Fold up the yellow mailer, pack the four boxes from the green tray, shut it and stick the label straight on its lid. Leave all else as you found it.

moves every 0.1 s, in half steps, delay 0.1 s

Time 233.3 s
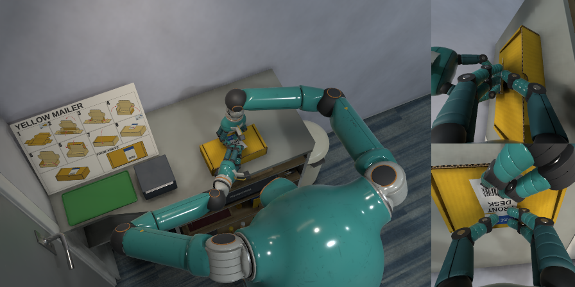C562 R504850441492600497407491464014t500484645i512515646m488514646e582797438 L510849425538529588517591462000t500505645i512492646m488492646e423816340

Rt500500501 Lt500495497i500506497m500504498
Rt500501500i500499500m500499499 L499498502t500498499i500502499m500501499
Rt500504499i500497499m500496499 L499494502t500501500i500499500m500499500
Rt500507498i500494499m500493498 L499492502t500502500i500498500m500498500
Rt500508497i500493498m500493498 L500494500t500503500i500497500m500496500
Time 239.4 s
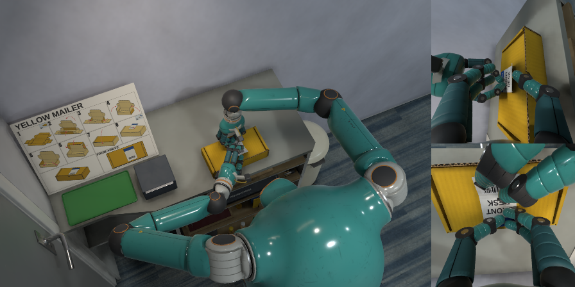C562 R504851439496600492407494464000t500494641i512508644m488510643e580797437 L511846421539529588517591462028t500524646i512479646m488479647e422814338

Rt500492504 L503500497t500498500
hold
Ri500504501m500504503
hold
Rm500505503
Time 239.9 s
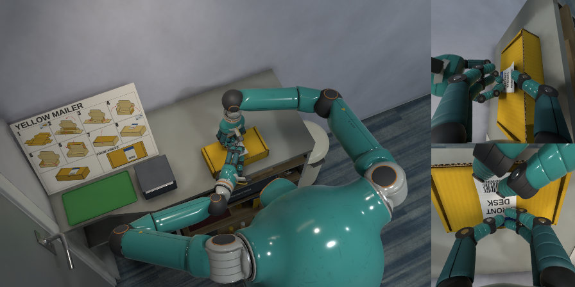C562 R504851439496600492407494464000t500494641i512511645m488510643e580797437 L511846420538529588517591462026t500522646i512479646m488479647e422814338

Rt500491504
hold
hold
L499502504
hold
hold
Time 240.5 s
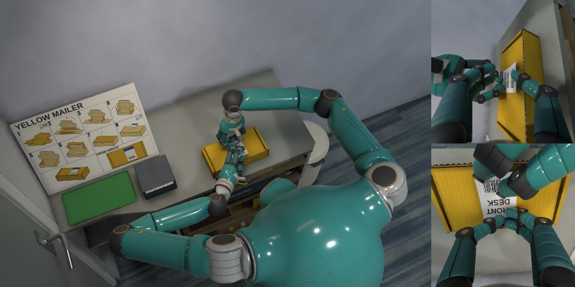C562 R504851439496600492407494464000t500493641i512512645m488510643e580797437 L511846420539529588517591462026t500522646i512479646m488479647e422814338

L503500497
L505500488
L508500484
L507500482
L504500483500502500500
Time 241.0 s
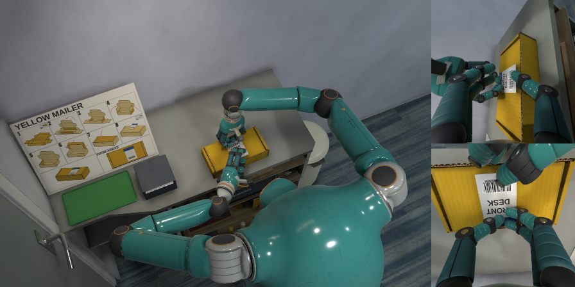C562 R504851439496600492407494464000t500493641i512512645m488510643e580797437 L512846417538529588517591462026t500522646i512479646m488479647e422815337

L496498483501506498500
R509518505 L476492488507516495500
R507510504 L458486488509526492500
R507504504 L451484488509530492500
R505500504t500494503 L453484487511530493500
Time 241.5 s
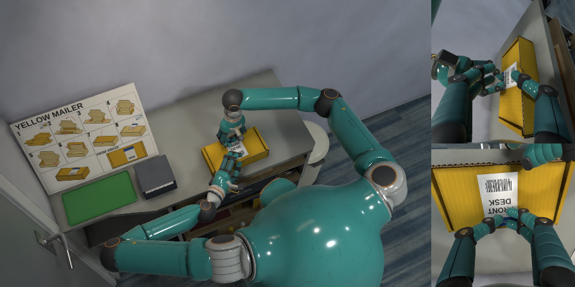C562 R505851439497600492407494464007t500489644i512514646m488513645e580796438 L505842412556521580515593466026t500522646i512479646m488479647e417808322

R503498503 L458484488509528495500
R502494501t500497501 L459488490506524499500
R501492498t500497501i500501501m500501501 L459490490504518501500
R501492498 L456486490506516502500e537568440
R505496488502500501500 L444476490507522504500e529548456
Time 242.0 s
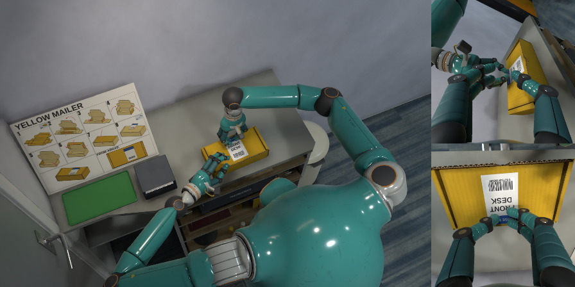C562 R505849439498600492407495465013t500485645i512515646m488515647e580795438 L495839409570517570509595469026t500522646i512479646m488479647e422820301

R512498473503500503500 L426466486511526509500e513516475
R516498462506500502500 L427462484511526509500
R520502454506500502500 L443472487508520509500
R516504462506500502500 L468480494506512505500
R512508473 L488492498
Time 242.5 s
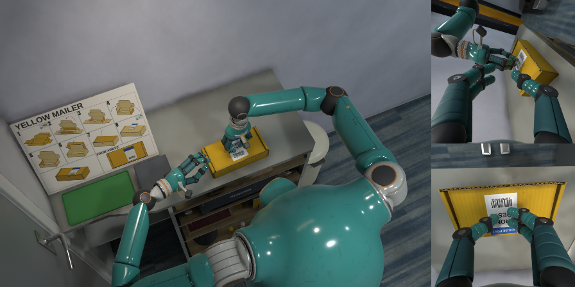C562 R509848430495600497407494464014t500484646i512515647m488515647e585796439 L479831405580518557496597475026t500522646i512479646m488479647e423821298

R506512487 L500500500500502500500
R502516494500500500500
R500518497
R498518499
R499516502
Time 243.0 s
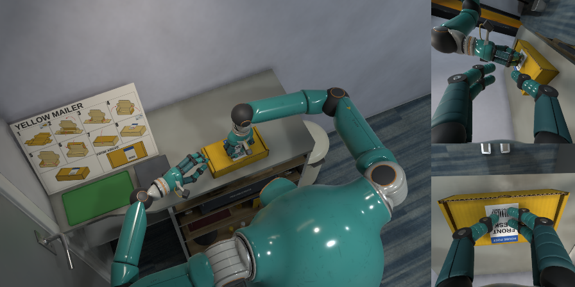C562 R510851428495600498407495464014t500484645i512515647m488515647e585798439 L479831405581518556496597476026t500522646i512479646m488479647e423821298

R499522502
R497522500
R497522500
Rt500498501
Rt500498502
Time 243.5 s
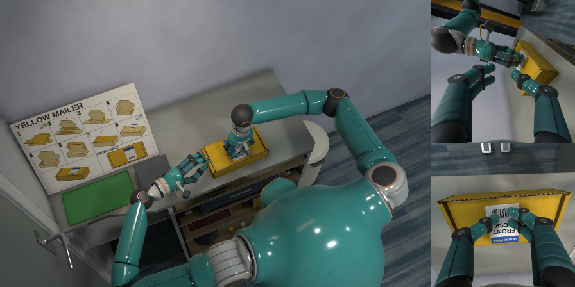C562 R510851428495600499407495464013t500484644i512515647m488515646e585798439 L479831405581518556496597475026t500522646i512479646m488479647e423821298

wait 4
Rt500498503 L496498502
Rm500501501
hold
hold
hold
R497518500t500497503m500501500
R499512502t500496503
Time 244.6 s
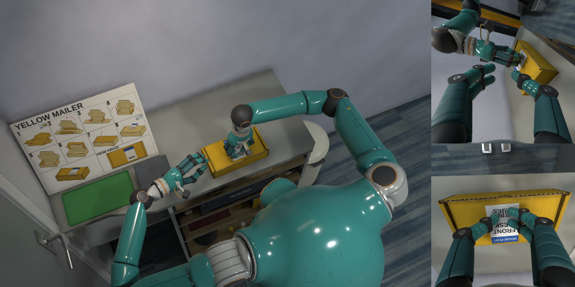C562 R510851428496600499407496464013t500485646i512515647m488515647e585798439 L479831405581518556496597475026t500522646i512479646m488479647e423821298

R499506502t500496502
R499502502m500499500
R500496500
R502490501
R502478501t500500499
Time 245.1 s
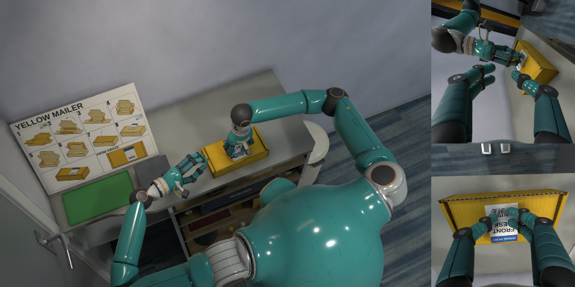C562 R510849428495600498407495464016t500482647i512515647m488515647e585797439 L479831405581518556496597476026t500522646i512479646m488479647e423821298

R502468504t500499499i500503500m500503500
R510454516497500503500t500494499i500508500m500508500
R521444531496500505500t500494499
R533442545496500507500
R538448552496500507500
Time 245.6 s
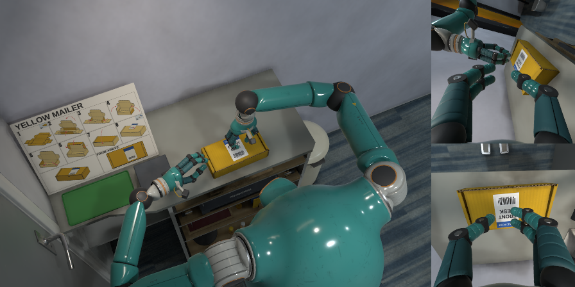C562 R514836434491600497407491464028t500476646i512522647m488522647e591791441 L479830405581518556496597476026t500522646i512479646m488479647e423821298

R533460545496500507500
R523472532498500506500
R512486517
hold
hold
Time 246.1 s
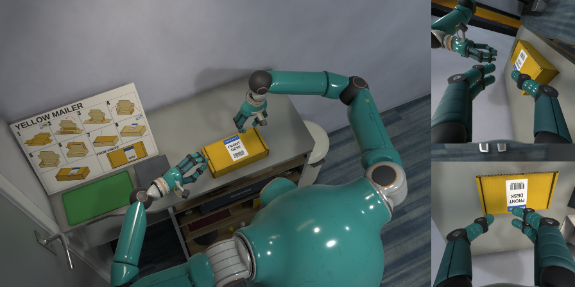C562 R519829441487599495408486464030t500476646i512523647m488523647e598788442 L479831405581518556496597476026t500522646i512479646m488479647e423821298

R500502500
hold
hold
hold
hold
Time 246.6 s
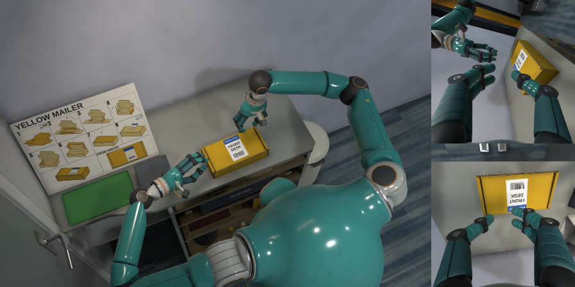C562 R519829441487599495408486464030t500476646i512523647m488523647e598788442 L479831405581518556496597476026t500522646i512479646m488479647e423821298

hold
hold
hold
hold
hold
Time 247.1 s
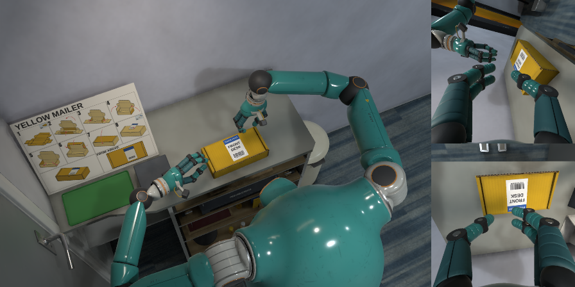C562 R519829441487599495408486465030t500476646i512523647m488523647e598788442 L479831405581518556496597476026t500522646i512479646m488479647e423821298

done
